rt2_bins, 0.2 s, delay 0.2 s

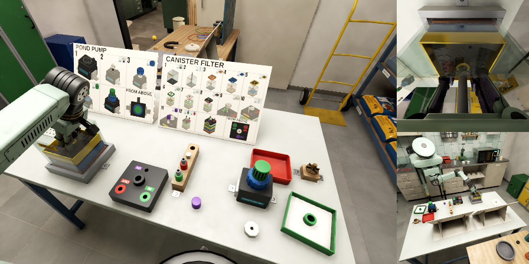R 667 420 115, 14 46 -88, -96 29 0, 29. Base. Head 0 44. Camera 239 0 556, 73 0 -69, 0 -100 0

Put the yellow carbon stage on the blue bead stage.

0 128 128 128 128 128 128 165 128 128 128 128 128
